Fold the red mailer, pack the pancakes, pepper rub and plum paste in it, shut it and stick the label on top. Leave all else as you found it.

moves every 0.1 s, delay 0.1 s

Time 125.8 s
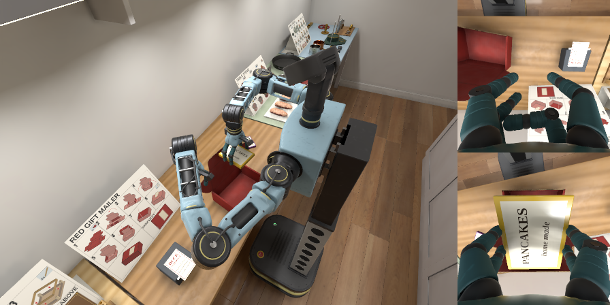C547 R495689425500600500435500424093t519446631i519555632m481555632r481446632e529640493 L457675375501600500448500415043t519528632i519469631m481472631r481473585e479641305

R503563500e500528500
R502563500e500527498
R502563500e500528496
R502563501e501529496
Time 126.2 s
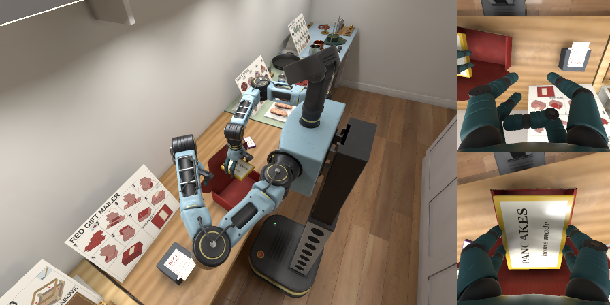C547 R495712425501600500435501424093t519446631i519555632m481555632r481446632e529650493 L457675375500600500448500415043t519528632i519469631m481472631r481473585e479640305

R501559501e501526495
R502541501
R502520500i499450495m499450495r499547495
hold
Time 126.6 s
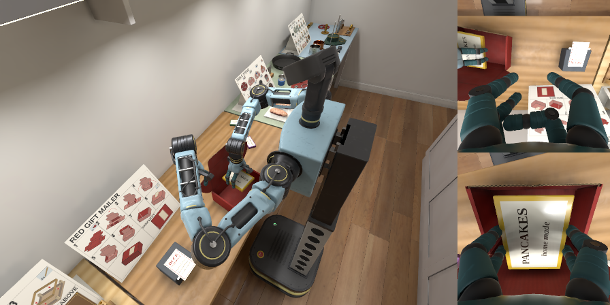C547 R496730425501600500435501424093t519446631i519555632m481555632r481446632e529657491 L457675375500600500448500415043t519528632i519469631m481472631r481473585e479641305

hold
hold
R501515500
R502531499
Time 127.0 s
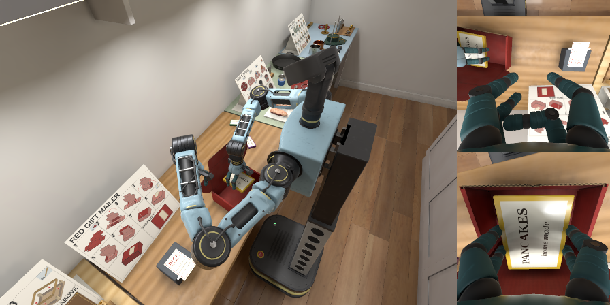C547 R496731425500600500435500424093t519446631i519555632m481555632r481446632e529658491 L457675375500600500448500415043t519528632i519469631m481472631r481473585e479641305

R503543499
R503545499
R502545500
R502543500
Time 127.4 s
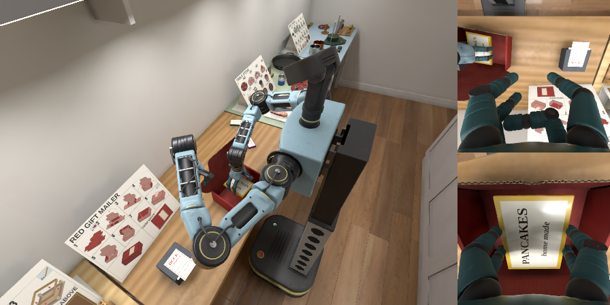C547 R496744424500600500435500424093t519446631i519555632m481555632r481446632e530664488 L457675375500600500448500415043t519528632i519469631m481472631r481473585e479641305

R502534500
R501523500
R502512500
R501505500
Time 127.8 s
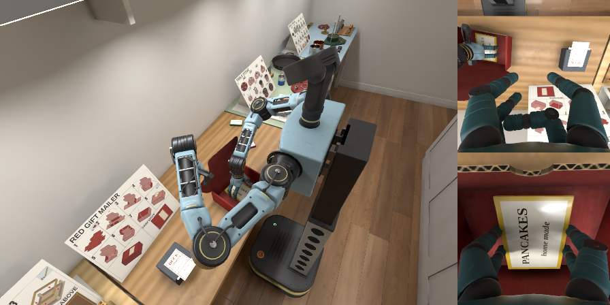C547 R496757424500600500435500424093t519446631i519555632m481555632r481446632e531671485 L457675375500600500448500415043t519528632i519469631m481472631r481473585e479641305

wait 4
Rt500525501i499461499m499462499r499536499
Rt500508502i500487502m500487502r500512502
Rt500499500i500501500m500501500r500499500
Rt500497500i500503500m500503500r500497500
Rt500496500i500505500m500505500r500496500
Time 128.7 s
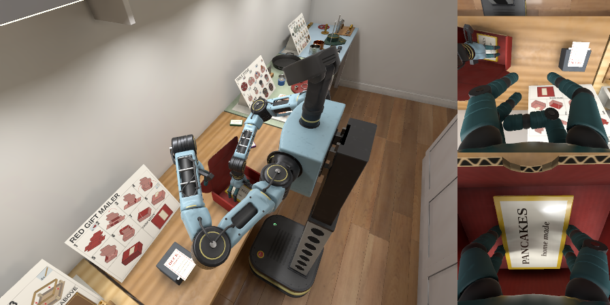C547 R496758424500600500435500424097t519444631i519557631m481557632r481444632e531671485 L457675375500600500448500415043t519528632i519469631m481472631r481473585e479641305

Rt500490500i500509500m500509500r500491500
Rr500491500
Rt500495500i500504500m500504500r500495500
R501497501
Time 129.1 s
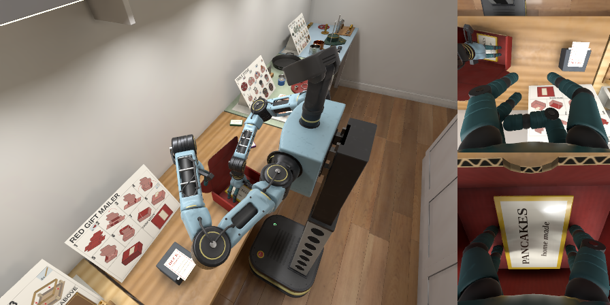C547 R496758424500600500435500424112t519434631i519566631m481565631r481435632e531671485 L457675375500600500448500415043t519528632i519469631m481472631r481473585e479641305

R501487501t500501500i500499500m500499500r500501500e497490503
R501473501
R501456500r500500499
R502445501
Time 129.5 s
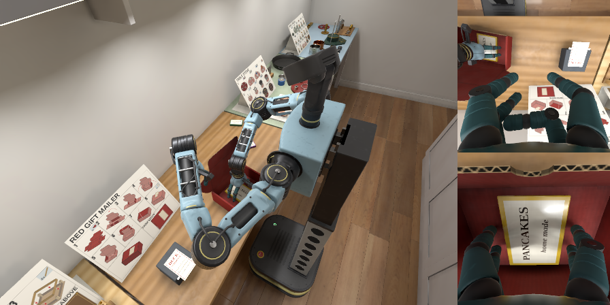C547 R496752424500600500435500424112t519435631i519565632m481565632r481435632e530667487 L457675375501600500448500415043t519528632i519469631m481472631r481473585e479641305

R506443505500501500500
R512448511500502500500
R524464523500505500500e515479531
R536480535500508499500e525484538
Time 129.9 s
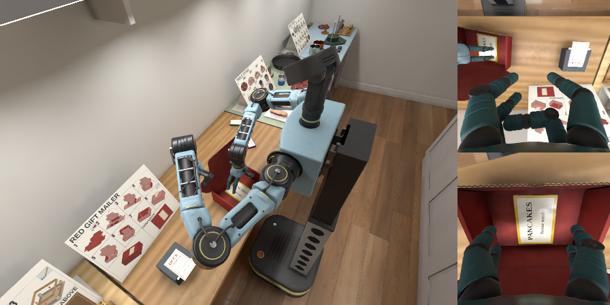C547 R498734426499600500434499425112t519435631i519565631m481565632r481435631e532658495 L457675375501600500448500415043t519528632i519469631m481472631r481473585e479641305

R545492544500511499500
R548496547500512499500
R549497548501512499500
R549497548501512499500
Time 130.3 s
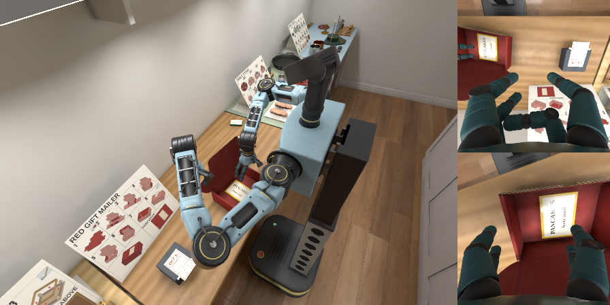C547 R511730439499600499426499433112t519435631i519565631m481565631r481435631e542655507 L457675375501600500448500415043t519528632i519469631m481472631r481473585e479640305

R549498548501512499500
R549498548500513499500e569490531
R546497548500513499500e574488525
R539497550500512498500e576486518
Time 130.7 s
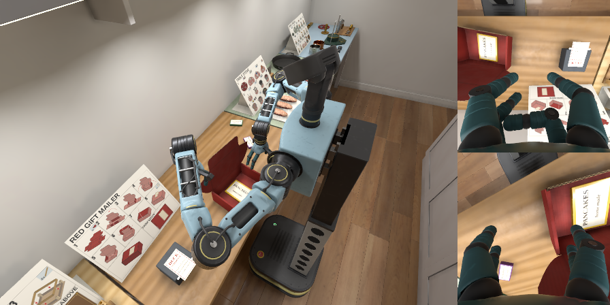C547 R529729458499600499416499446112t519435631i519565631m481565631r481435631e570651522 L457675375501600500448500415043t519528632i519469631m481472631r481473585e479641305

R528495553501512499500
R516493557501512499500
R504491561501512499500
R495489563501512499500
